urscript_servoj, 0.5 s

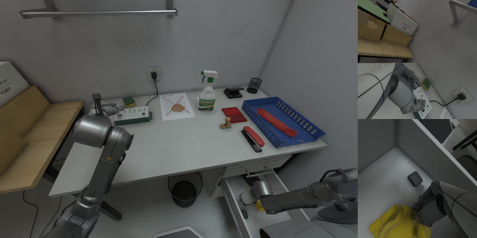R joints 18 62 -95 81 24 -17 -17, 292 -520 341, 9 -56 -82, 2 83 -56, 0, tips 17 40 134, 25 53 135, 6 54 135, -11 52 132. L joints 26 13 -26 131 -18 -97 122, 627 152 948, 78 -51 -37, -46 -86 21, 34, tips 14 -26 135, 25 -76 136, 7 -76 135, -11 -76 132. Torso joints 592. Base. Head -11 43. Camera 135 -18 1296, 72 -14 -68, -20 -98 0
servoj([0.3138, 1.0740, -1.6649, 1.4129, 0.4273, -0.3040, -0.2951]) # right
rq_move(255) # right
set_thumb([0.017, 0.040, 0.134]) # right
set_index([0.025, 0.053, 0.135]) # right
set_middle([0.006, 0.054, 0.135]) # right
set_ring([-0.011, 0.052, 0.132]) # right
servoj([0.4528, 0.2201, -0.4586, 2.2913, -0.3185, -1.6856, 2.1253]) # left
rq_move(172) # left
set_thumb([0.014, -0.026, 0.135]) # left
set_index([0.025, -0.076, 0.136]) # left
set_middle([0.007, -0.076, 0.135]) # left
set_ring([-0.011, -0.076, 0.132]) # left
set_torso([0.592])
set_base([0.000, 0.000, 0.0000])
set_head([-0.1999, 0.7493])

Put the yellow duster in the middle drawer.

servoj([0.3113, 1.0754, -1.6613, 1.4170, 0.4222, -0.3075, -0.2929]) # right
rq_move(183) # right
set_thumb([0.014, 0.025, 0.134]) # right
set_index([0.026, 0.077, 0.136]) # right
set_middle([0.006, 0.075, 0.136]) # right
set_ring([-0.011, 0.076, 0.132]) # right
set_middle([0.007, -0.077, 0.135]) # left
set_base([0.000, 0.000, -0.0003])
